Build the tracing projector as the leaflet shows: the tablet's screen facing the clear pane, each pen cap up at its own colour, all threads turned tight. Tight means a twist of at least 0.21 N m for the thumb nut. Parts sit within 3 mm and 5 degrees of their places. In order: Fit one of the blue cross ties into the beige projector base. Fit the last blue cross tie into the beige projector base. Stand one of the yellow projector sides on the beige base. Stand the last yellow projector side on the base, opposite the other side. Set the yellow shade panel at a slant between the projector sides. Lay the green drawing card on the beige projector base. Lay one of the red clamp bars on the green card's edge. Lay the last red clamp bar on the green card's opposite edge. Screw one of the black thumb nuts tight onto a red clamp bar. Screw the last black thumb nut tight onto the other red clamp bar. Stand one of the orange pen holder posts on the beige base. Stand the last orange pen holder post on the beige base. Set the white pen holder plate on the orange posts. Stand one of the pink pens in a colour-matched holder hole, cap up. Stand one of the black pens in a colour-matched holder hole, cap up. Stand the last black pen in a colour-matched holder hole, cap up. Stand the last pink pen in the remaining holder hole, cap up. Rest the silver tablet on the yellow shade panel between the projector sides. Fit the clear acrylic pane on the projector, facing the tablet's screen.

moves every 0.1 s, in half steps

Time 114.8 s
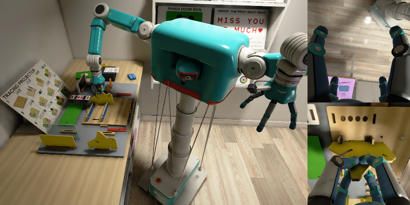C540 R420679491500600497569498427005t500492622i509500622m500510622r490500622e430578546 L593600358501600501422500562126t500573623i573500623m500427623r427500623e662561372

R500508500
R500510500
R500508500
R500504500
hold
hold
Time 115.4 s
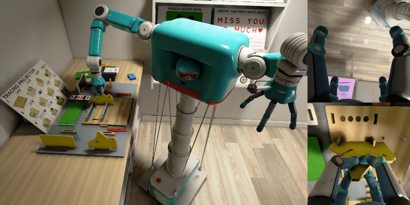C540 R420681491500600497569498427005t500492622i509500622m500510622r490500622e429580546 L593600358501600501422500562126t500573623i573500623m500427623r427500623e662561372

R502500500t500518488i472500478m500472477r529500478
Rt500508495i486500492m500486492r514500492
Rt500499500i501500500m500501500r499500500
Rt500498500i502500500m500502500r498500500
Rt500497500i503500500m500503500r497500500
Rt500497500i504500500m500503500r497500500
Rt500490500i511500500m500510500r490500500
Rt500488500i513500500m500512500r490500500
